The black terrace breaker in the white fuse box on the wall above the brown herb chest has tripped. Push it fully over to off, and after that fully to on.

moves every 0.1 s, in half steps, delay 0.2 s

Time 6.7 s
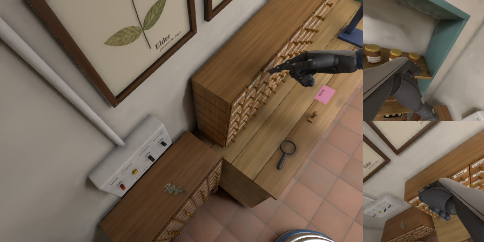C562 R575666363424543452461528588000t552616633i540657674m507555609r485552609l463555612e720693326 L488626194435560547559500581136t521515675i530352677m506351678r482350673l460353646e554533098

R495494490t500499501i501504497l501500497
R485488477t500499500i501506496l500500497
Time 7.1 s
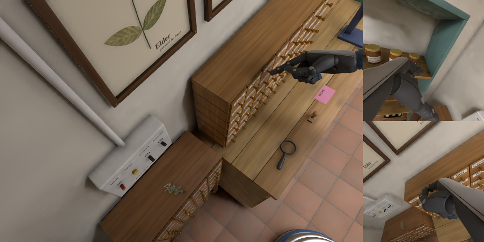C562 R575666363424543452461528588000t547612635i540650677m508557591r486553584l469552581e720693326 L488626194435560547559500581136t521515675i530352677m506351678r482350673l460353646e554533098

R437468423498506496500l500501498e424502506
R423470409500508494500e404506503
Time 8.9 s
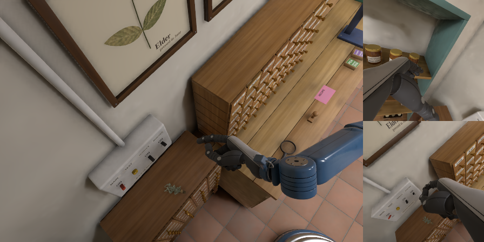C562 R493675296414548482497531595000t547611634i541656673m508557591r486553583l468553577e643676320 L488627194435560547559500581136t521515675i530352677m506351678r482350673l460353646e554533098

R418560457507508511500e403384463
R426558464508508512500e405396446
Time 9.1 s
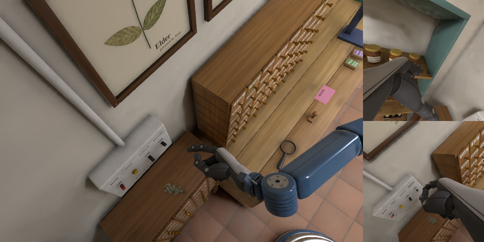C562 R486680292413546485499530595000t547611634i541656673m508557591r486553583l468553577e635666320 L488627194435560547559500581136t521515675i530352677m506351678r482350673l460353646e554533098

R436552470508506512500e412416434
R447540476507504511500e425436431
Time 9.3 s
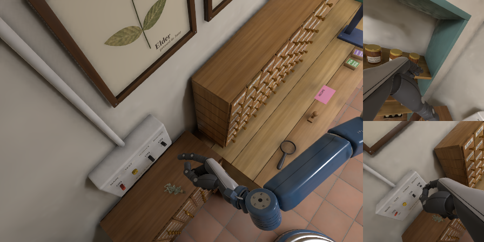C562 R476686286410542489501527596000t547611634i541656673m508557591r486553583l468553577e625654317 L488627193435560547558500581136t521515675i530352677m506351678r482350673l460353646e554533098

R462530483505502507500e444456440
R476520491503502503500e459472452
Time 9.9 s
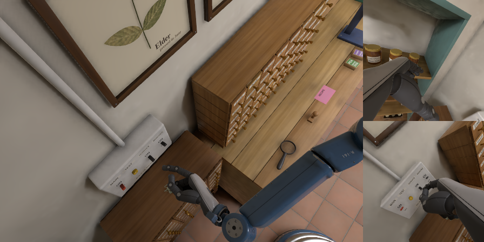C562 R459698279405532495502521598000t547611634i541656673m508557591r486553583l468553577e608639302 L488627193435560547559500581136t521515675i530352677m506351678r482350673l460353646e554533098

hold
hold
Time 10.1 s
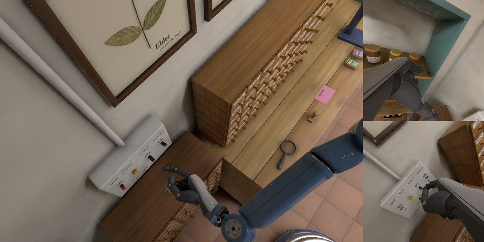C562 R459698279405532495502521598000t547611634i541656673m508557591r486553583l468553577e608638301 L488627193435560547559500581136t521515675i530352677m506351678r482350673l460353646e555533098

hold
R506498500
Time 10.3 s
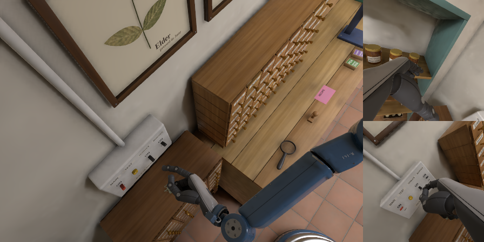C562 R459698279406533495502521598000t547611634i541656673m508557591r486553583l468553577e608638301 L488627194435560547559500581136t521515675i530352677m506351678r482350673l460353646e554533098

R510496501
L506496500
hold
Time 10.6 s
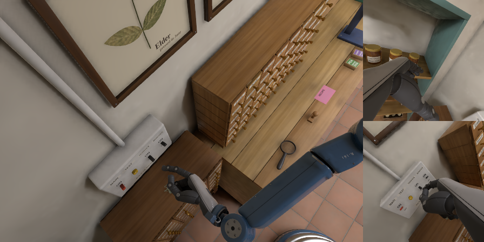C562 R459699279406533495503521598000t547611634i541656673m508557591r486553583l468553577e607638301 L488627194435560547559500581136t521515675i530352677m506351678r482350673l460353646e554533098

hold
L503498500
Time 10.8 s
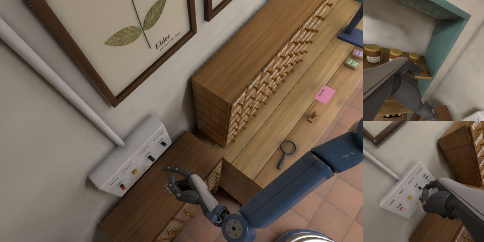C562 R459698279406533496503521598000t547611634i541656673m508557591r486553583l468553577e608638302 L488627194435560547559500581136t521515675i530352677m506351678r482350673l460353646e555533098

hold
R497496503
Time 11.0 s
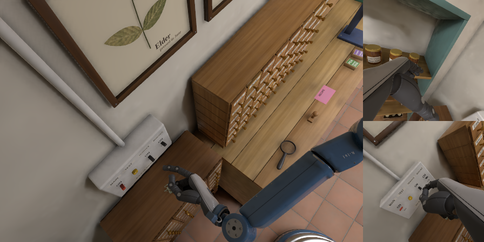C562 R459698279406533495503521598000t547611634i541656673m508557591r486553583l468553577e608638302 L488627193435560547559500581136t521515675i530352677m506351678r482350673l460353646e555533098

R488494508
R476492516
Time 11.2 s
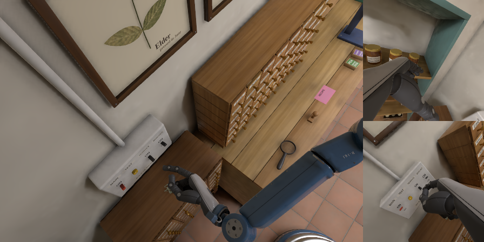C562 R459698279406533495503521598000t547611634i541656673m508557591r486553583l468553577e608638302 L488627193435560547559500581136t521515675i530352677m506351678r482350673l460353646e554533098

R467494524
R460494529e488524471
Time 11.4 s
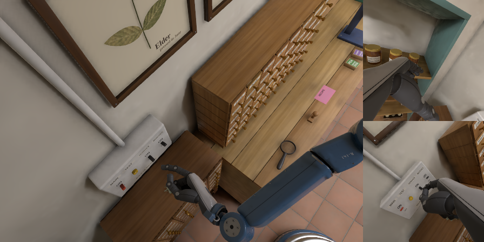C562 R457698280406533495503521598000t547611634i541656673m508557591r486553583l468553577e607638301 L488627193435560547559500581136t521515675i530352677m506351678r482350673l460353646e554533098

R459494533e489528470
R466498531e487524468
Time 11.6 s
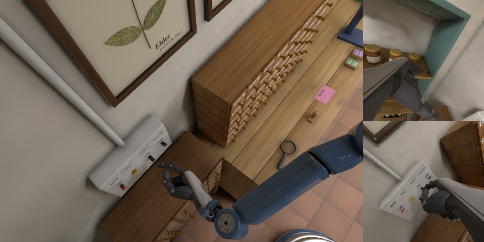C562 R453698282406533495502521598000t547611634i541656673m508557591r486553583l468553577e606638299 L488627193435560547559500581136t521515675i530352677m506351678r482350673l460353646e554533098

R472502526e486520467
R485510518502500501500
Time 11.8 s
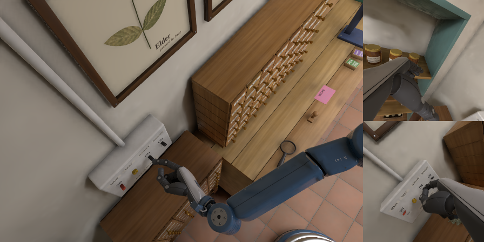C562 R448698286406533495502521598000t547611634i541656673m508557591r486553583l468553577e605641297 L488627193435560547559500581136t521515675i530352677m506351678r482350673l460353646e554533098

R494516510
R502524504
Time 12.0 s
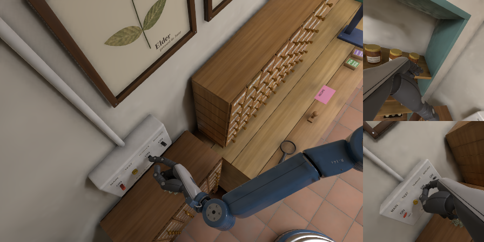C562 R445698289406533495502521598000t547611634i541656673m508557591r486553583l468553577e604642295 L488627193435560547559500581136t521515675i530352677m506351678r482350673l460353646e554533098

R503528503e486516473
R503532503e488514471
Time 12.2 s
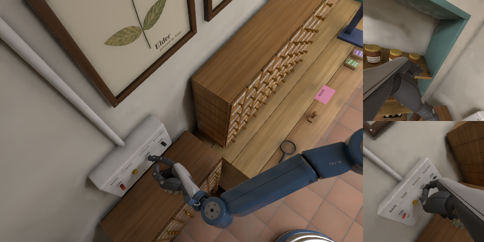C562 R444701289406533495502521598000t547611634i541656673m508557591r486553583l468553577e604644293 L488627193435560547559500581136t521515675i530352677m506351678r482350673l460353646e554533098

R502538501e486518470
R500544503i493502500e488522471
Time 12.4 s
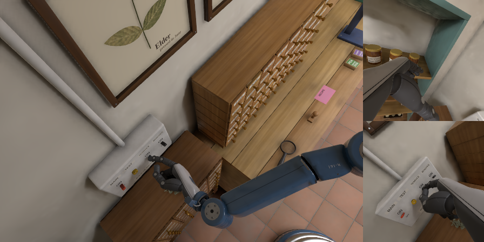C562 R445703289405532496502519598000t547611634i546655673m508557591r486553583l468553577e603645292 L488626193435560547559500581136t521515675i530352677m506351678r482350673l460353646e554533098

R499548504i489502500e492522475
R498544506i485502500e495520481
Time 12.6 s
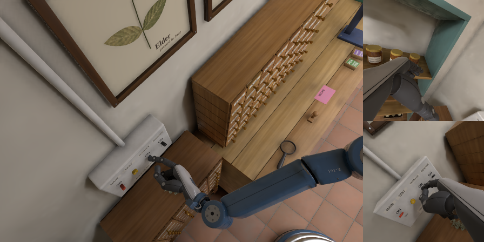C562 R445705289405531497502517599000t547611634i551654672m508557591r486553583l468553577e602645290 L489626193435560547559500581136t521515675i530352677m506351678r482350673l460353646e554533098

R498540506i481502500e499518489
R496534507i477502501
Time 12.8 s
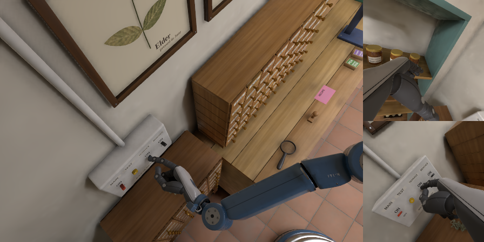C562 R445707289405531498503515599000t547611634i556654672m508557591r486553583l468553577e601646288 L489626193435560547559500581136t521515675i530352677m506351678r482350673l460353646e554533098

R498530509i474502501
Ri470501502 L500498506
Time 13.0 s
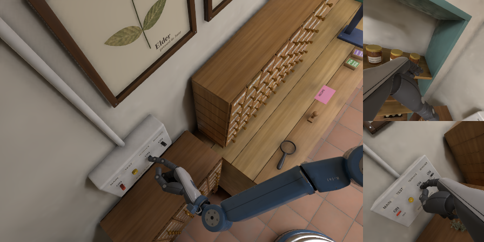C562 R445708289405531499503513599000t547611634i559655670m508557591r486553583l468553577e600647286 L488626193435560547559500581136t521515675i530352677m506351678r482350673l460353646e554533099

Ri468501502
Ri465501502
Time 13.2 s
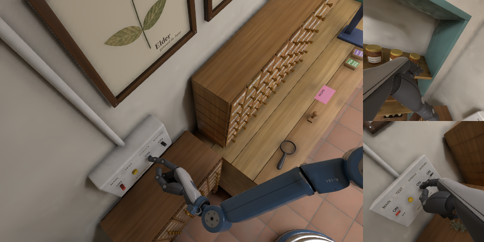C562 R445709289405531500504513599000t547611634i560654670m508557591r486553583l468553577e600648285 L488626193435560547559500581136t521515675i530352677m506351678r482350673l460353646e554533099

Ri462501501
Ri460501501
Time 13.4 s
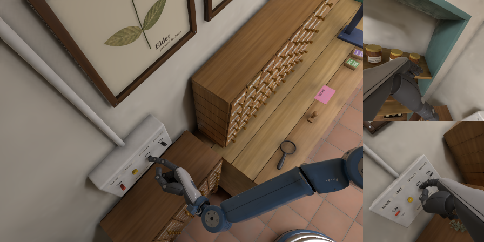C562 R445709289405531500504512599000t547611634i561653671m508557591r486553583l468553577e600648285 L488626193435560547559500581136t521515675i530352677m506351678r482350673l460353646e554533099

R498526509478494492500i459501501
R502532510478496489500e511516512
R501538511476496488500e512522510 L499498504
R501544511475496487500e511526509
